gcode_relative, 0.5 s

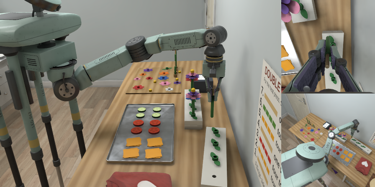R 819 218 990, -1 0 -100, 97 24 0, 9. Base. Camera 1133 -813 1479, -49 77 -40, 86 51 -7

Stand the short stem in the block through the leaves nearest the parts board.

G91 G1 X0.0 Y-1.0 Z-19.6 A0.0 B0.0 C0.0 S6.9
